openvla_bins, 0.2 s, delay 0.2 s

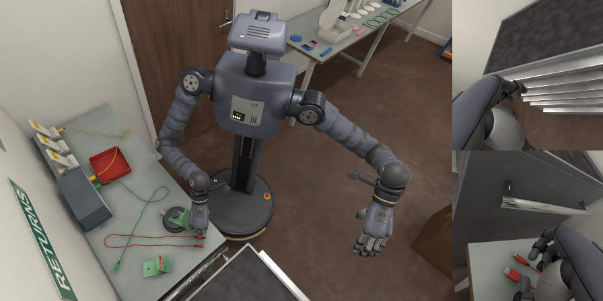R -90 313 1049, -4 60 80, 1 80 -60, 14, tips 18 26 106, 17 68 108, 7 44 74, -10 40 66, -22 39 59. L 413 259 809, -4 61 80, 31 -75 59, 96, tips 15 12 123, 21 -106 124, 4 -106 125, -13 -107 122, -28 -104 102. Base. Camera 1107, 4 -61 -79

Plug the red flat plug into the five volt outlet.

128 135 137 129 127 128 40 128 128 128 128 128 128 128 128 128 128 128 128 128 128 128 128 128 128 128 128 128 255 128 128 128 128 128 128 128 128 128 128 128 128 128 128 128 128 128 128
